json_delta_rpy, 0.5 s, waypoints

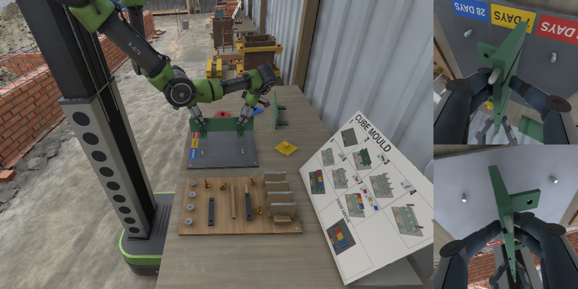R 497 28 956, -41 -16 -90, -1 -98 18, 3, tips 0 -11 144, 12 8 146, -12 10 147. L 320 30 956, 40 -30 -86, 0 95 -32, 4, tips 0 11 144, 12 -8 146, -12 -12 146. Base. Camera 431 -860 1500, -5 80 -60, 100 2 -6

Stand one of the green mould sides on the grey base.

{"right": {"position": {"x": 0.1, "y": -4.0, "z": 2.0}, "rotation": {"roll": 0.0, "pitch": 0.0, "yaw": -0.1}, "grip": 0.00, "thumb": {"thumb_x": 0.0, "thumb_y": 27.0, "thumb_z": -16.4}, "index": {"index_x": 0.0, "index_y": -23.6, "index_z": -13.1}, "middle": {"middle_x": 0.0, "middle_y": -24.4, "middle_z": -12.7}}, "left": {"position": {"x": 0.0, "y": -2.0, "z": 2.0}, "rotation": {"roll": -0.1, "pitch": 0.0, "yaw": 0.1}, "grip": 0.00, "thumb": {"thumb_x": 0.0, "thumb_y": -27.6, "thumb_z": -16.5}, "index": {"index_x": 0.0, "index_y": 23.9, "index_z": -13.4}, "middle": {"middle_x": 0.0, "middle_y": 24.6, "middle_z": -12.1}}, "base": {"forward": 0.0, "left": 22.0, "turn_left": 0.0}}
